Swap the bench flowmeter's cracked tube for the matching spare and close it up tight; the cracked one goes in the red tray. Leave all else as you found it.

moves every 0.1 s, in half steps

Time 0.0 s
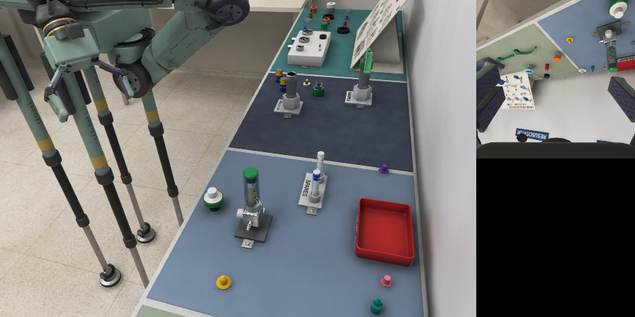C538 R425587405538575446575508565120e487556462

hold
hold
R502500499502502499500
R504502499503504498500
R506502498507506495500
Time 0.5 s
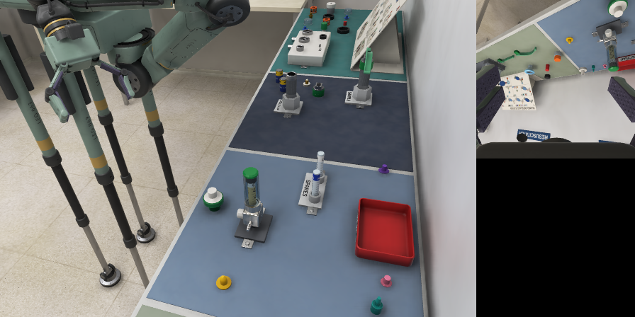C538 R425587405538575447576507564120e487556462

R508502497507510493500e503502505
R510502497509514491500e506504508
R513504498512516489500e507504510
R515506497515518487500e509504509
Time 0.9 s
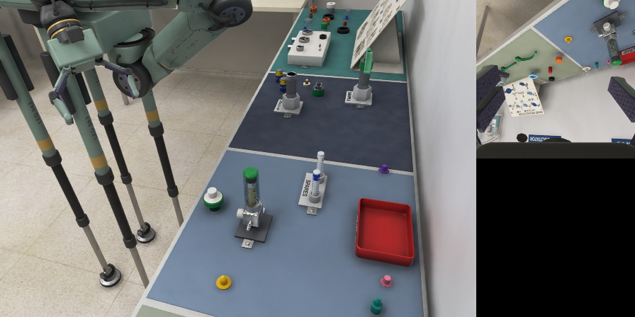C538 R428588404538577449583496556120e489557463

R517506496517522486500e509506509
R519506496517526486500e513510511
R522508497518528484500e512510513
R527508496522530482500e512510513
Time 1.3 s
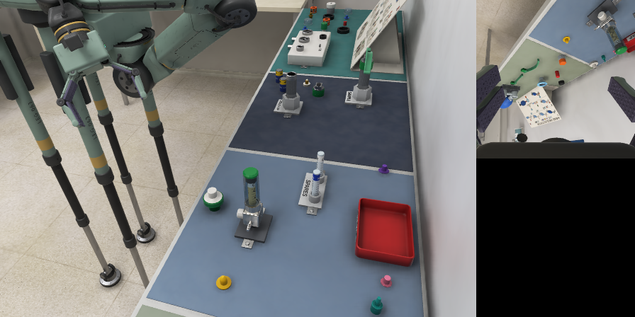C538 R431589403538579451590482540120e491559465

R527508496523532481500e512512513
R528510495523536481500e512512516
R529510496525538480500e513512518
R532510497528542480500e516514518
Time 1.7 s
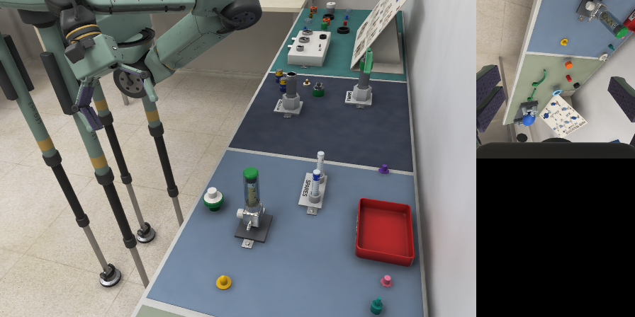C538 R438592402537582457592463508120e493561469

R532512497528544480500e516514518
R535514497528546480500e515514521
R535512497528548480500e513514522
R536512499528548480500e513516522
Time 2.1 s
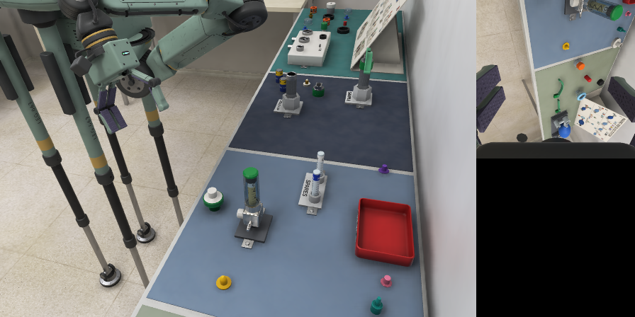C538 R445594402535586461583453470120e497564473

R537514500527550483500e515518524
R539514499527552483500e516518526
R540514501527554483500e513516525
R538514502527554483500e513516525
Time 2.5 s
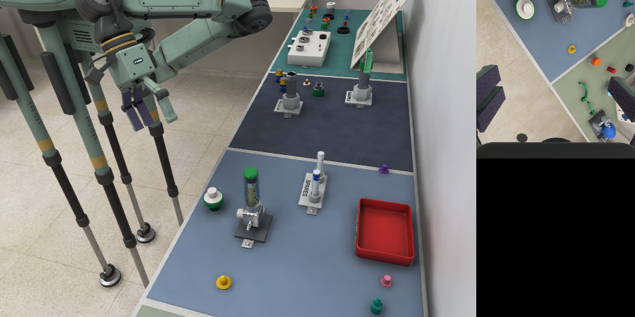C538 R453597402532589466559454434120e500568478

R538516502526556484500e511516526
R537516503524554485500e511516526
R538514505524554485500e511516526
R538514505524556485500e510516525
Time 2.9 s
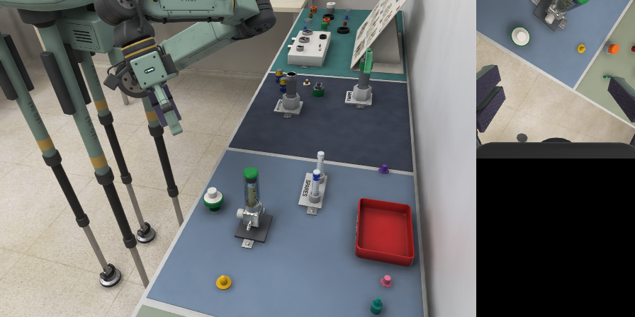C538 R461600403529591470524463410120e502571483

R539516507523556488500e509518526
R536516506522554489500e509516526
R535514507519552489500e509516526
R533514508517552490500e507516524
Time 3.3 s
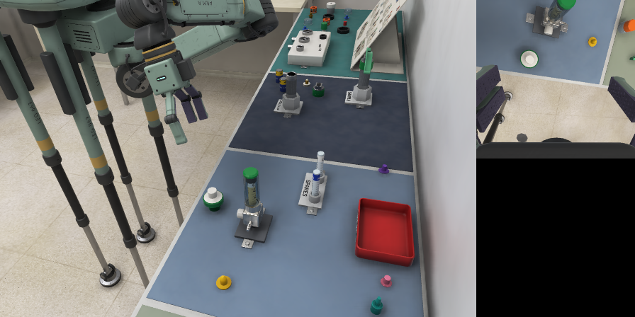C538 R468603404525593474485477404120e504575488

R531514510516548491500e506514525
R530514508514546492500e505512524
R527512507513542493500e505514521
R526512509513540493500e504514519
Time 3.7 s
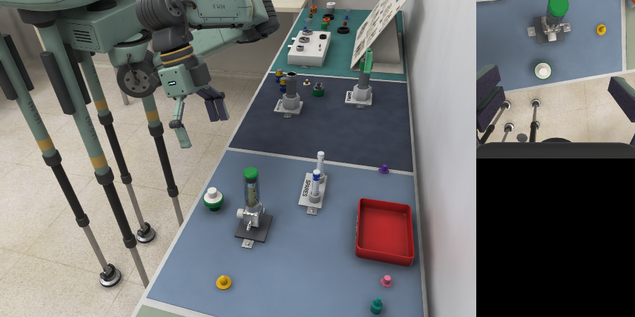C538 R474606406521595476454488412120e505578493

R526512509511538495500e504514519
R522510507509536496500e503510518
R519510506509534496500e502506516
R517510507507528495500e500506514
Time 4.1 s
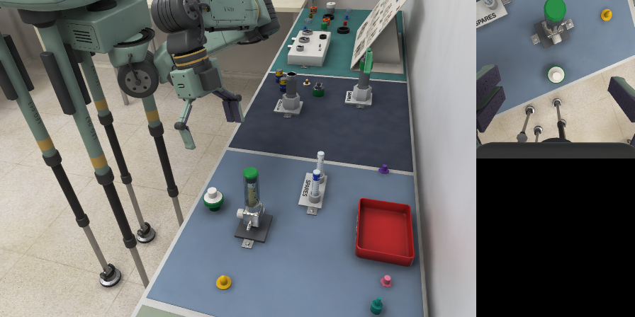C538 R479608407518596477433495426120e506580497

R516508506505524497500e501508512
R513506505505522497500e503508510
R511504505505518497500e500504507
R508504504503514498500e500502507
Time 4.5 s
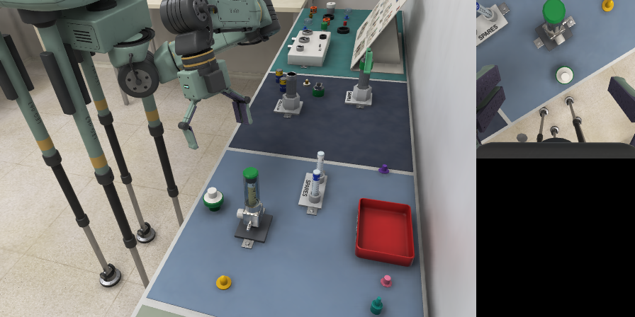C538 R481610408517596478422499437120e506582499

R507504503502510499500
R504502502
R501502502502502499500
R500500500
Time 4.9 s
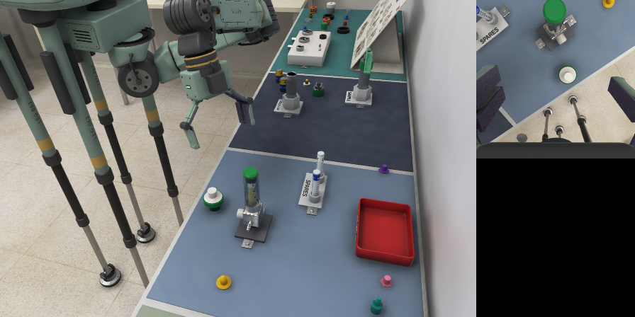C538 R482610409517596478420500440120e506582500

hold
hold
R513510483506500505460
R527522466513500511460
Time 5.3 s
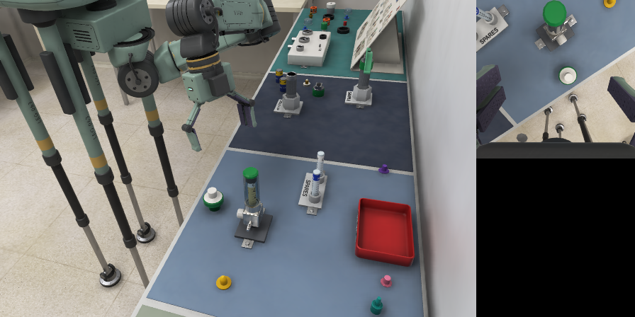C538 R484611407515597481420500440117e506582498

R542536445519500516460
R550544435523500518460e496486432
R550556435523500518460e493488429
R542560448518498512460
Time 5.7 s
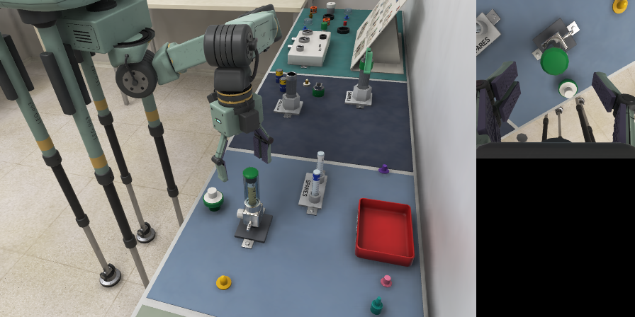C538 R492620395503600495420500440089e506582485

R527556469510500507463
R512546486504500502460
R502526496500500500460
R499510498499500498460
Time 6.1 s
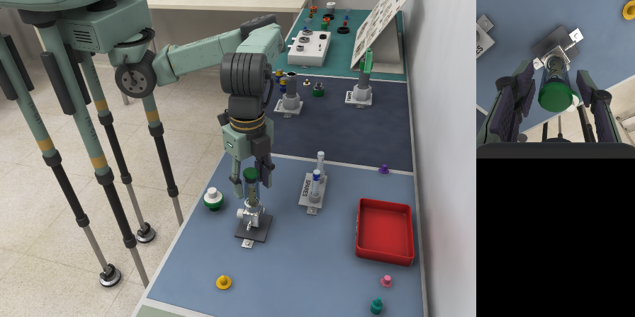C538 R496629391500600500420500440048e507586479

R500502500500500500468
hold
hold
hold
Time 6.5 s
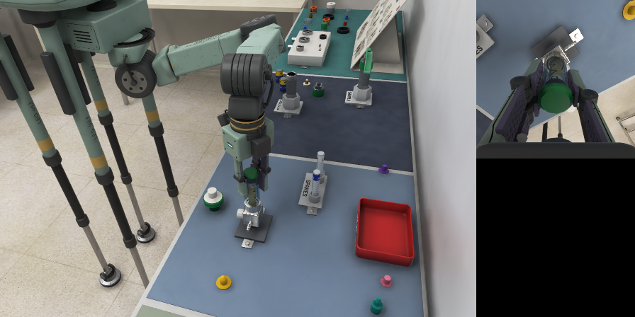C538 R496629391500600500420500439030e507586479

R500500500499456498500
R500500500500414500500
R500500500500392500500
R500500500500390500500
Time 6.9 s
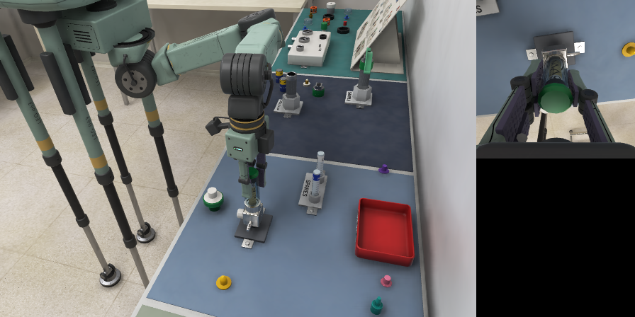C538 R496629391500600500466500406030e506583480

R500500500500390500500
R500500500500390500500
R500500500500390500500
R500500500500390500500e497492502
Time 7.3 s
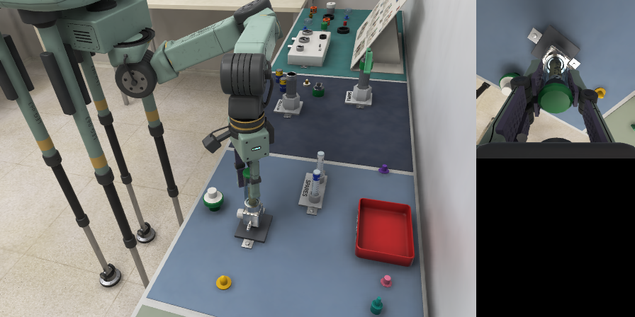C538 R496629391500600500533500406030e504577481

R500500500500392500500
R501500502500390500500e498496501
R501500502500390500500e503506500
R501500502500390500500
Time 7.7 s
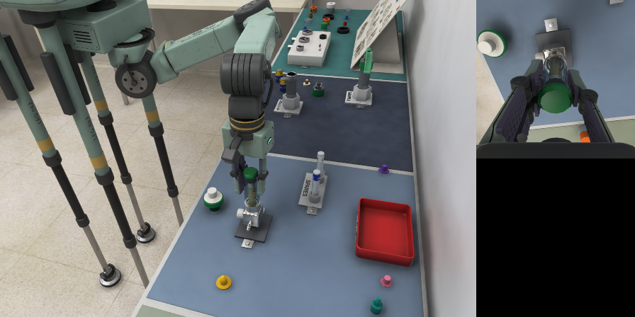C538 R496629391500600500590500456030e504577481

R501500502500392500500e502502499
R498500501500392500500e503504500
R500500503500392500500
R500500503500392500500e500502500
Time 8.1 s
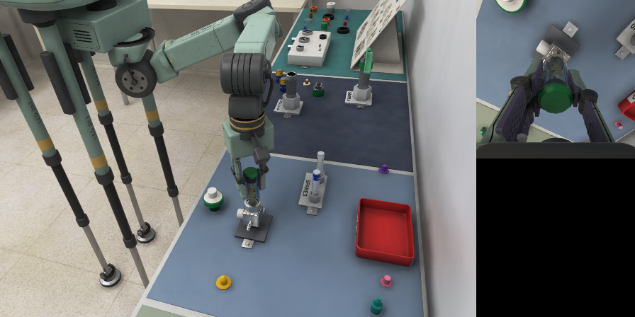C538 R496629391500600500592500539030e504576481

R500500503500390500500
R498500501501390502500e499498498
R498500501501392502500e503506500
R498500501500392500500
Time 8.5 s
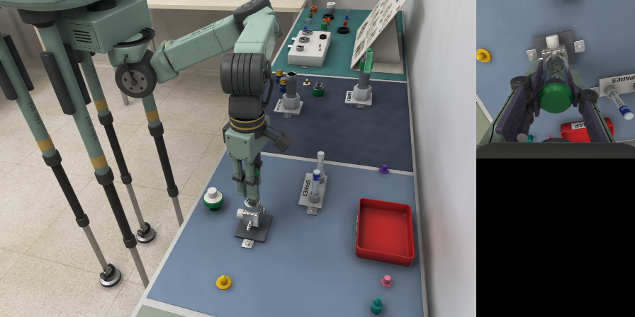C538 R496629391500600500539500592030e504576481

R498500501500390500500e501504502
R498500501500390500500e503506500
R498500501501392502500
R498500501500390503500e501502502
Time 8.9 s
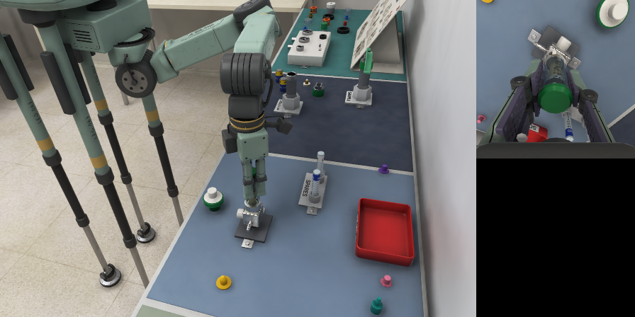C538 R496629391500600500463500593030e504576481

R498500501500390500500e501502502
R498500501500396500500
R498500501500422500500
R498500501500448500510
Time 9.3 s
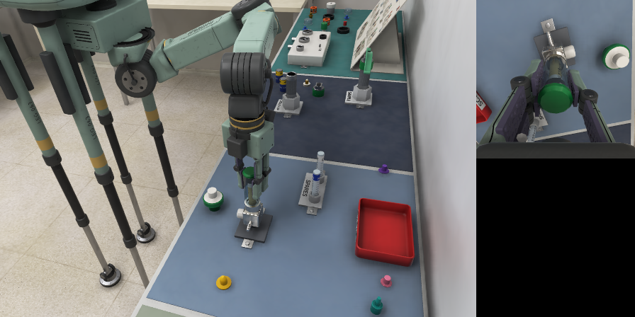C538 R496629391500600500415500553030e503574481

R500500500500476500500
hold
hold
R499500498500508500500
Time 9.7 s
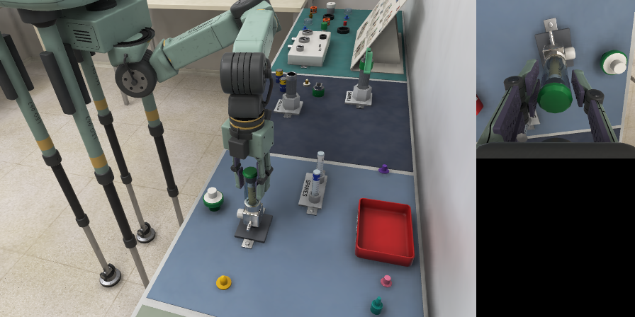C538 R496629391500600500412500547040e503573482

R499500498500544500500
R500500500500586500500
R501500502500608500500e514536495
R500500500500612500500
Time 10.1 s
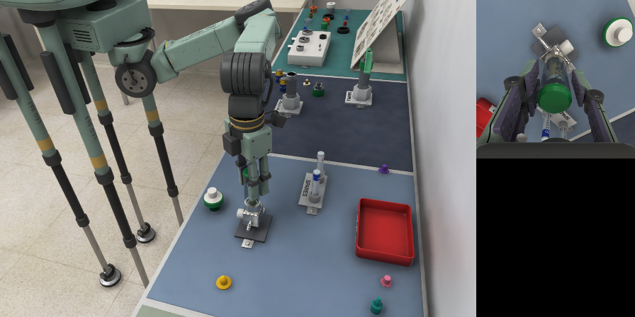C538 R496629392500600500453500588040e504577481

R500500500500612500500
R500500500500614500500
R500500500500614500500
R500500500500614500500
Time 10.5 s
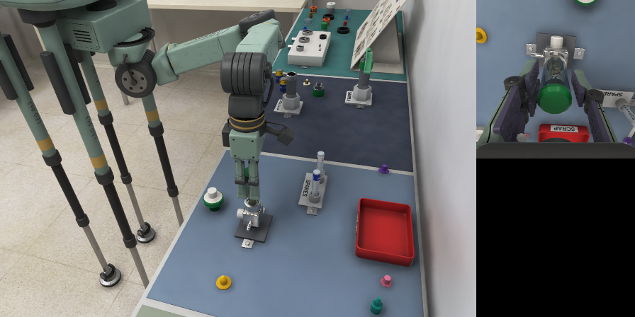C538 R496629391500600500531500595040e506583480

R502500499500612500500
R500500500500614500500e500506497
R500502500499612498500
R500500500499614498500
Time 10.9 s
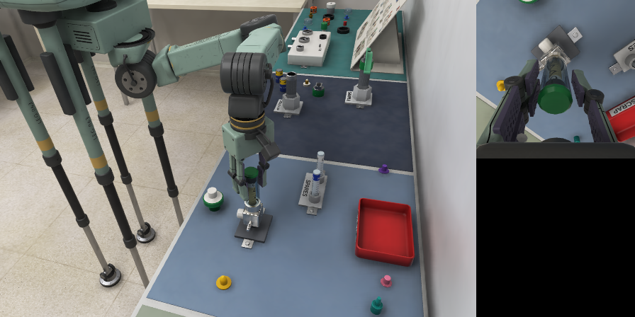C538 R496629391500600500590500544040e507586479

R500500500500616500500e500500500
R500500500500614500500e497486500
R500500500500612500500
R499500498500612500500e500498500
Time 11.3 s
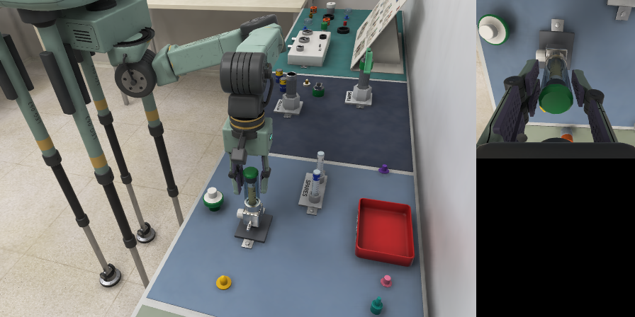C538 R496629391500600500594500466040e507586479

R500502497500616500500e497494500
R500498500500614500500
R500500500500614500500e502510496
R500500500500616500500e500498500
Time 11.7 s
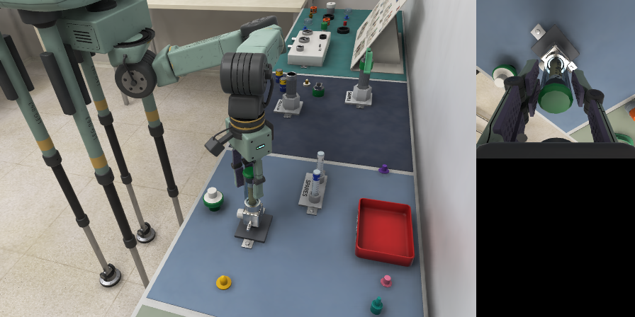C538 R496629391500600500550500413040e507587479

R500500500500614500500
R498500501500614500500e502508499
R500500500500612500500e498494501
R500500500500614500500e498490504
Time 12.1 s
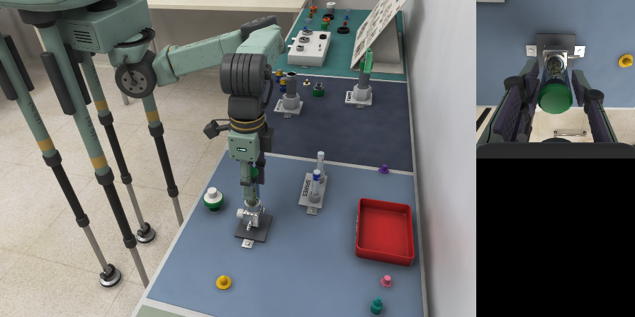C538 R496629391500600500463500407040e507586479

R500498500500612500500
R500502500500614500500e501504502
R500502500500612500500e498494501
R498500501500610500500
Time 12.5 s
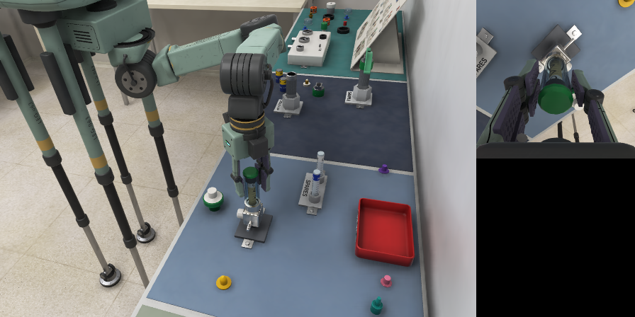C538 R496629391500600500407500462040e507586479

R498498501500584500500
R500500500500552500500
R500500500500524500500
hold
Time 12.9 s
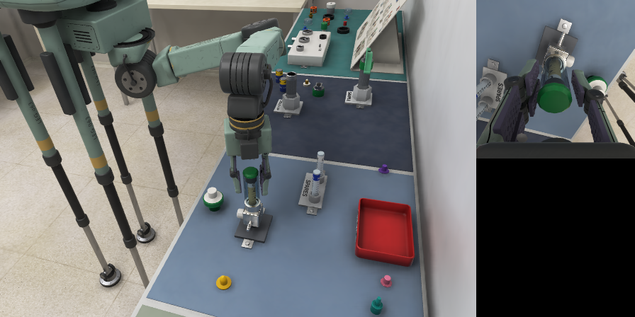C538 R496629391500600500400500495040e507588479

hold
R502500499500498500480
hold
R500500500500500500500
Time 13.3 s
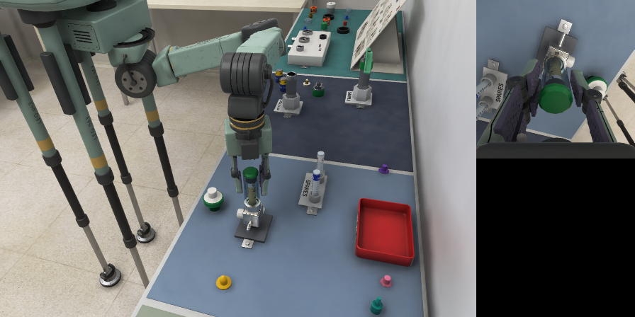C538 R496629391500600500400500494034e507588479

hold
hold
hold
hold
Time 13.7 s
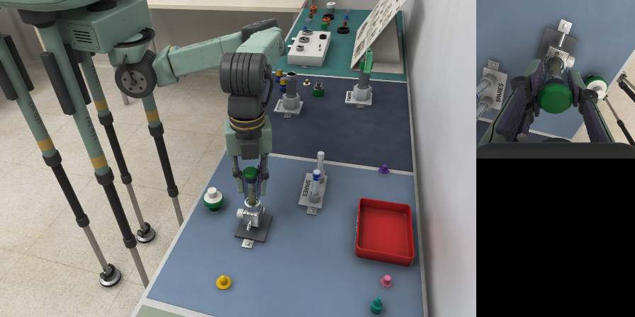C538 R496629391500600500400500494030e507588479

hold
R500500500500456500500
R500500500500412500500
R500500500500390500500
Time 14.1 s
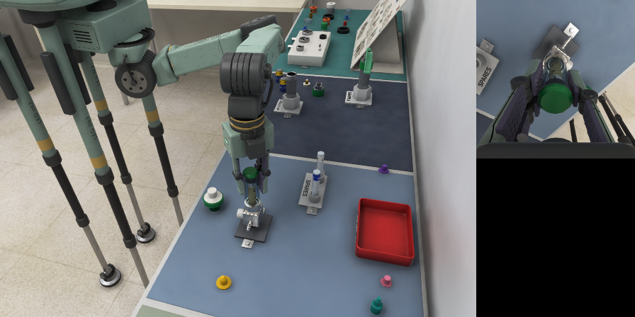C538 R496629391500600500410500457030e507586479

R500500500500388500500
R500500500500386500500
R500500500500386500500e490466507
R500500500500386500500
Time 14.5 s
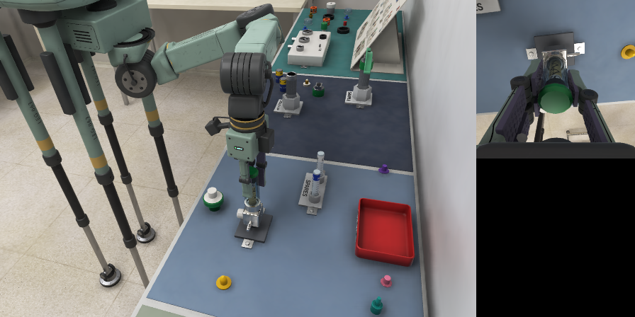C538 R496629391500600500469500405030e505580480

R500500500500388500500
R500500500500388500500e497492502
R500500500500388500500
R500500500500388500500e498496501
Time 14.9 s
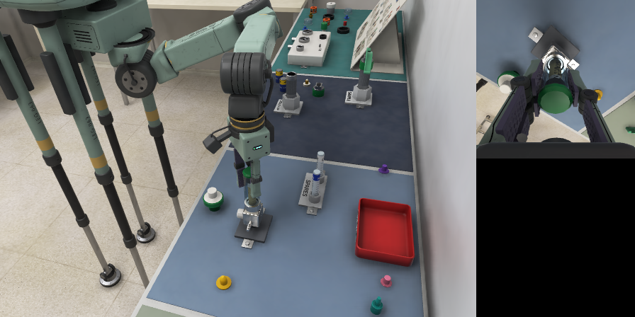C538 R496629391500600500538500407030e504576481

R500500500500388500500e503506500
R500500500500386500500
R500500500500386500500e500500503
R500500500500388500500e501504502
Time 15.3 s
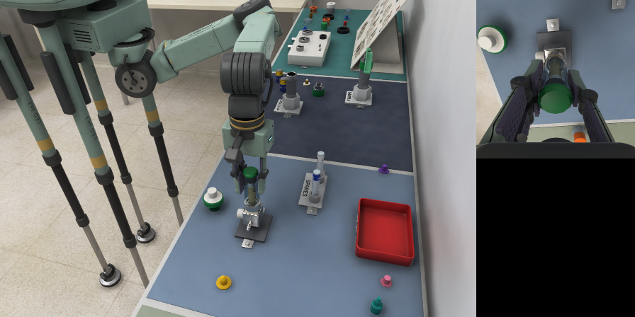C538 R496629391500600500593500462030e504576481

R500500500500386500500e501502502
R500500500500386500500e501504502
R500500500500386500500
R500500500500388500500e500500500
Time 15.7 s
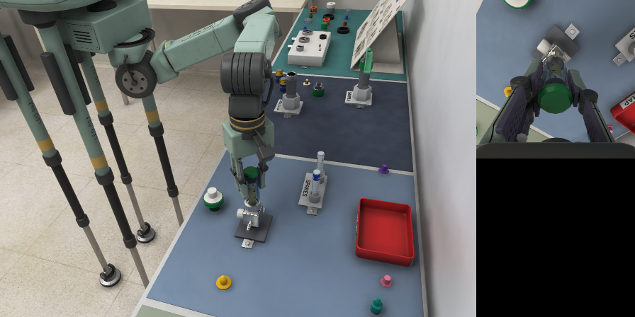C538 R496629391500600500587500549030e504576481

R498500501500386500500e501502502
R498500501500386500500e501502502
R500500500500386500500e503506500
R500500500500388500500
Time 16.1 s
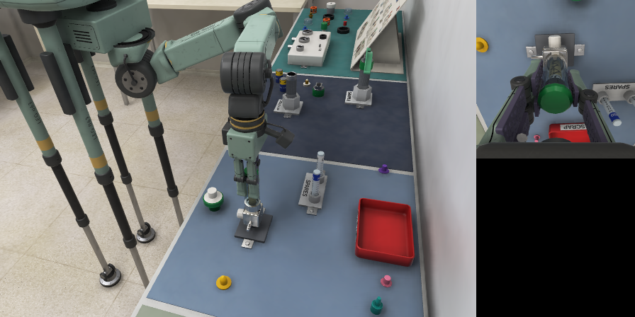C538 R496629391500600500526500597030e504577481

R500500500500390500500e500500503
R498500501500386500500e501502502
R500500500500386500500
R500500500500386500500e500500500
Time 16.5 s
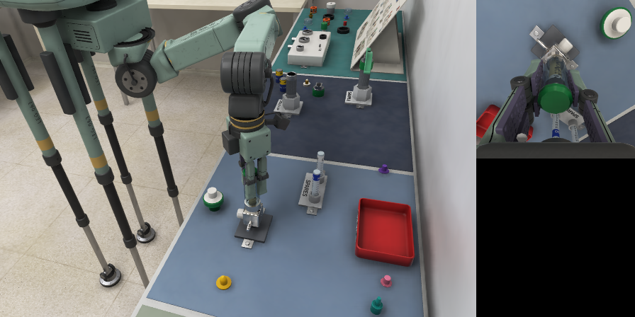C538 R496629391500600500447500585030e504576481

R500500500500394500500e500502500
R500500500500420500500
R500500500500448500510
R500500500500476500500
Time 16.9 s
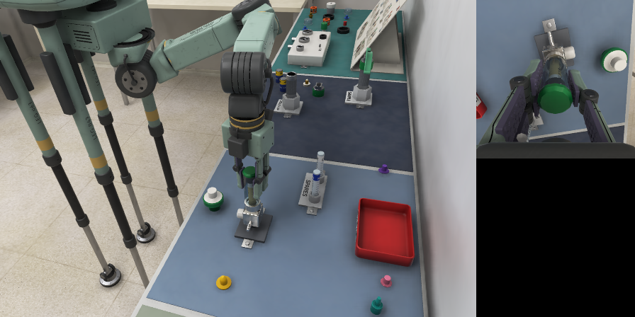C538 R496629391500600500413500549034e503575481

hold
hold
R500500500500508500500
R500500500500544500500
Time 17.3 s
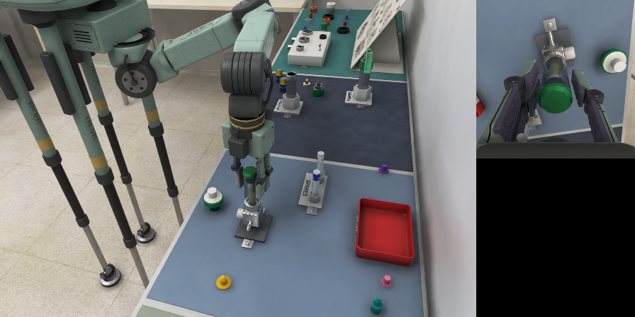C538 R496629391500600500413500549040e503574481

R500500500500586500500
R500500500500608500500e514536495
R500500500500612500500
R500500500500614500500
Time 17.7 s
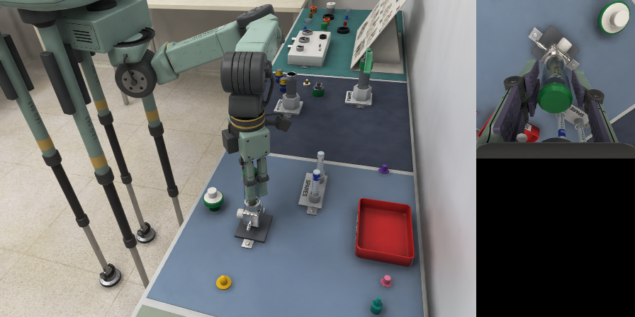C538 R496629391500600500464500593040e505580480

R500500500500612500500
R500502500500612500500
R500502500499614498500
R500500500499612498500e501504502
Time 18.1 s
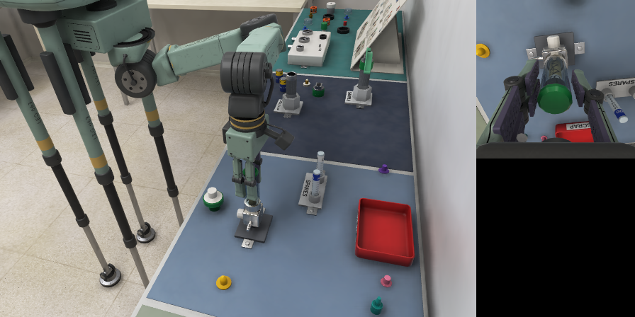C538 R496629391500600500551500586040e507586479

R500500500500614500500
R500498500500612500500
R500500500500612500500e500500500
R500500500500614500500e497488502
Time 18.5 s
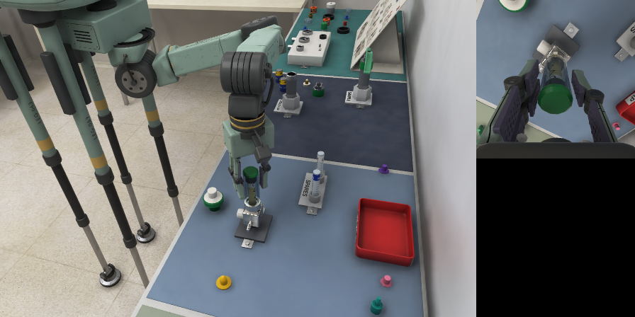C538 R496629391500600500597500524040e507587479

R500500500500612500500
R500500500500616500500e500500500
R502502499500612500500e498492501
R500500500500612500500
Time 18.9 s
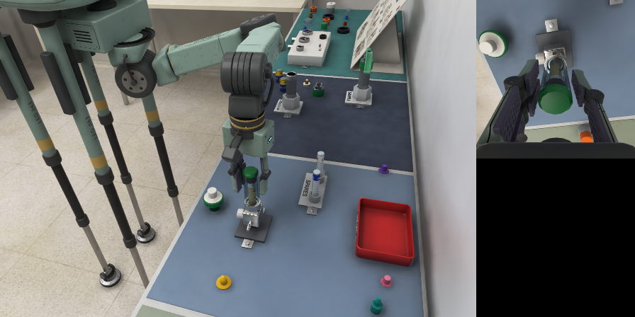C538 R496629391500600500590500456040e507585479

R499500498500614500500e502510496
R499500498500612500500e498496501
R500500500500612500500
R501498502500614500500
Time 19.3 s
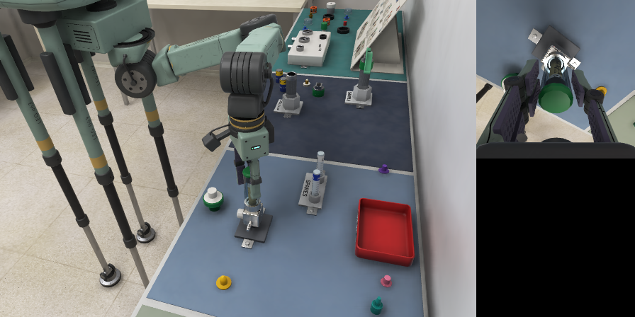C538 R496628391500600500531500405040e507586479

R500500500500614500500e500496503
R499500498500614500500
R498500501500614500500e500500500
R500502500500614500500e498492504
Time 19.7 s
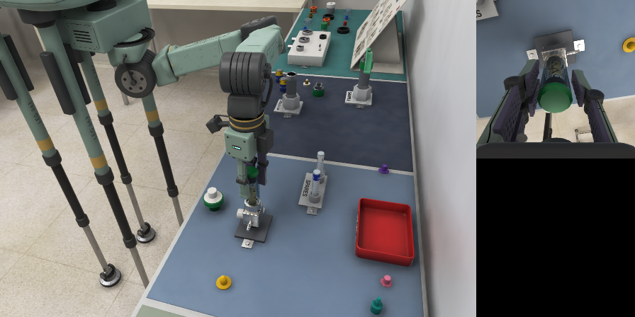C538 R496629391500600500452500412040e507587479

R500500500500612500500
R498498501500614500500
R500500500500610500500
R502502499500582500500
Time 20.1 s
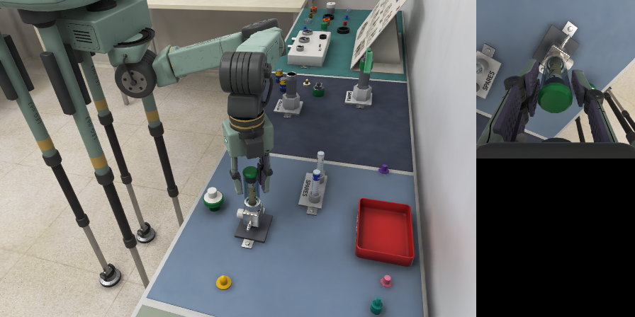C538 R496629391500600500402500480040e507588479

R500500500500550500500
R498500501500524500500
hold
R500500500
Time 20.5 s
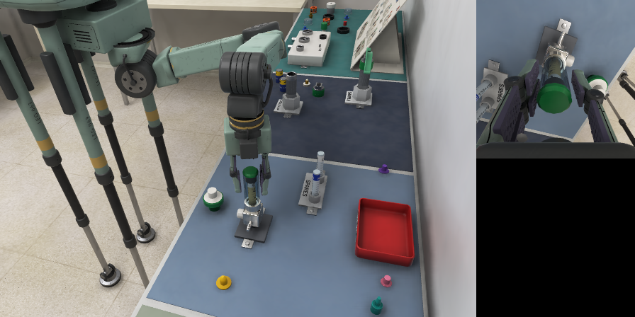C538 R496629391500600500400500496040e508589478

R502500499500498500480
hold
R500500500
hold
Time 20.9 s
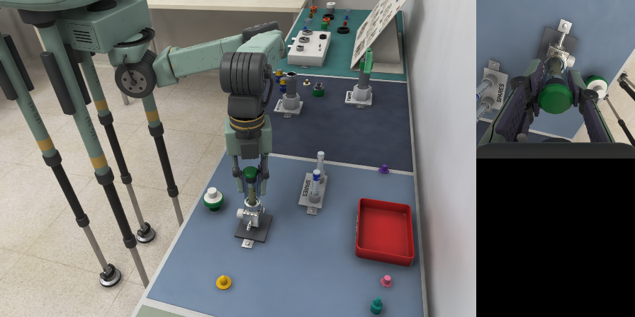C538 R496629391500600500400500495031e508589478

hold
hold
hold
hold
